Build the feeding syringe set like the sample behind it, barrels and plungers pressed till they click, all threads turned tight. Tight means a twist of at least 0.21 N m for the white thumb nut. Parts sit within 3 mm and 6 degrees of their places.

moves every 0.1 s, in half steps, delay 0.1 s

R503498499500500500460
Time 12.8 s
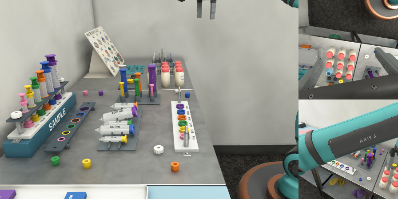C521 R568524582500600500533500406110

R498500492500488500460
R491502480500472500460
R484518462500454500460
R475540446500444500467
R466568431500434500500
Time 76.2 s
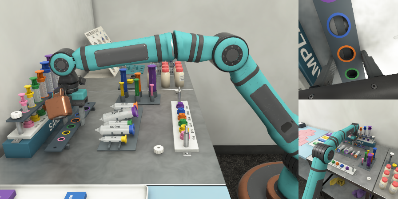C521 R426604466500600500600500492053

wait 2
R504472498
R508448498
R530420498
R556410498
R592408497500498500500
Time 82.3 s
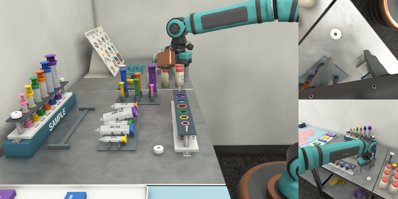C521 R529588536499600498582500443065

R505526534503512499500
R504512512
hold
hold
hold
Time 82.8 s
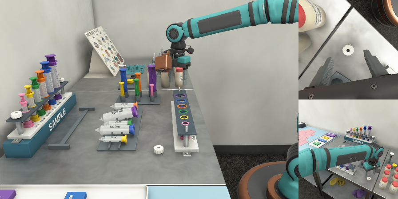C521 R530594545500600499576500436065

R503498499500500500479
hold
hold
hold
R503506499502500501500
R502524501502502501500
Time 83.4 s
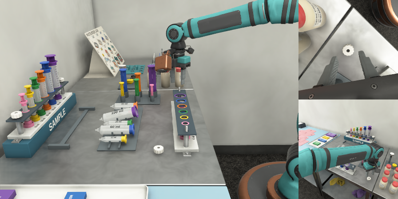C521 R530594545500600499576499436044

R504538500
R503542499
R503538499
R503534499
R503526499
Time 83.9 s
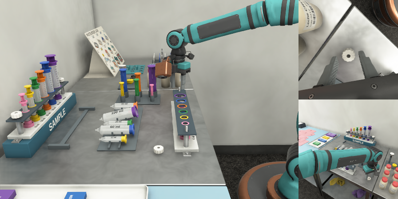C521 R530602545500600500576500435044

hold
hold
hold
R501498498502500501460
R503498499502500501460
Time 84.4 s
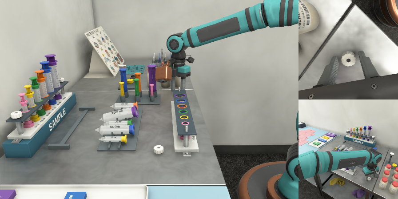C521 R530605545500600500576500435044

R503498499500500500466
hold
hold
hold
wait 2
R502478497500494500500
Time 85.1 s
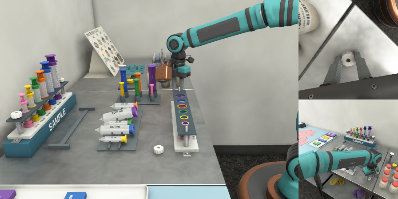C521 R530605546500600500576500435028

R502456494500486500500
R501438477502462501500
R499436457502438501500
R499436435500414500500
R497436422500402500500
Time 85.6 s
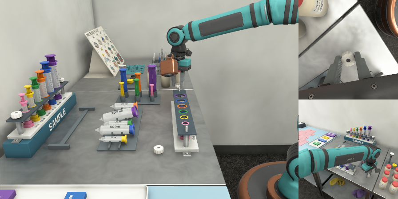C521 R530595541499600501591501458028

R495438414498396499500
R495440411500394500500
R495442411501394498500
R496444412501394498500
R498452418501400498500
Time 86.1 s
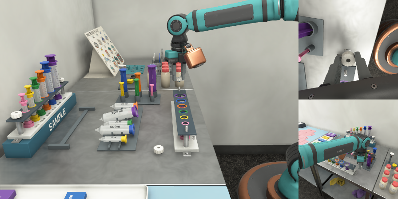C521 R528582522499600501593500538028

R497464430498410499500
R498484451498430499500
R499500471498452499500
R503508488500474500500
R503504495
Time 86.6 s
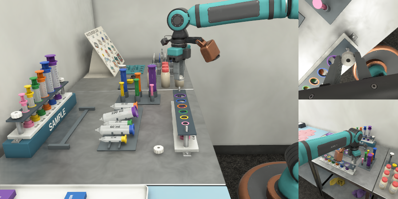C521 R527578510500600500557500582028

hold
hold
R503516499500502500500
R503534499
R503542499
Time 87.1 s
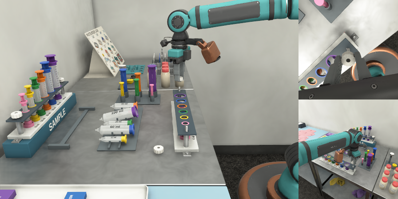C521 R527580509500600500555500583028

R501534498
R504528498
R503526499
R503518499
hold
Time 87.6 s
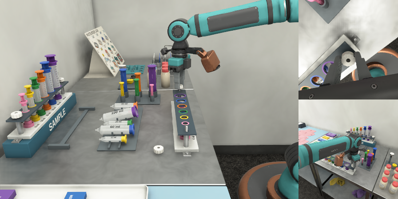C521 R528587509500600500555500583028

hold
R501500498500540500500
R501500498500582500500
R501500498500610500500
R501500498499616502500
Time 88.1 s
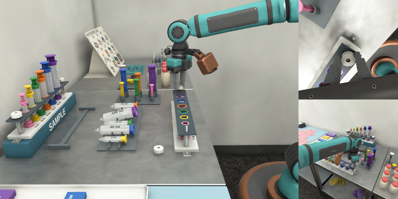C521 R528588509500600500578500563028

R501500498499616502500
R501500498499618502500
R501502498499618502500
R501502498499618502500
R501502498499616502500
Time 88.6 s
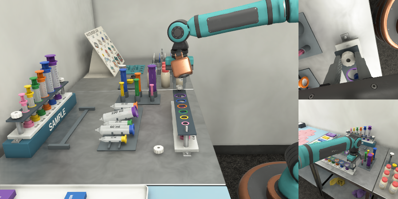C521 R528588509500600500597500477028

R501502498499616502500
R501502498499618502500
R501502498499618502500
R501502498499618502500
R501502498499616502500
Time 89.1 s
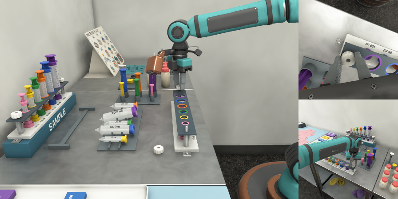C521 R528588509500600500542500409028

R501502498499616502500
R501502498499610502500
R501502498500578500500
hold
hold
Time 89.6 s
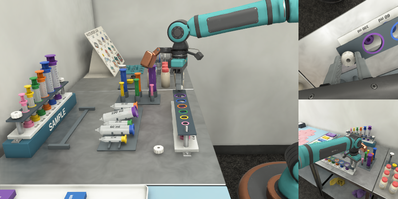C521 R528588509500600500467500406028

hold
hold
R501500498502502501510
R501498498502494501500
R501498498499454502500
R503496499499410502500
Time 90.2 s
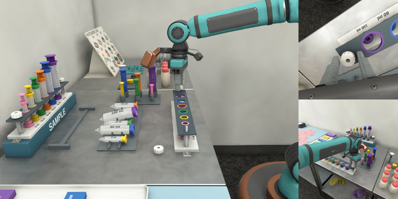C521 R527588509500600501465501406038

R502496501500378500500
R503496499500370500500
R503498499500368500500
R503498499500368500500
R503498499500366500500
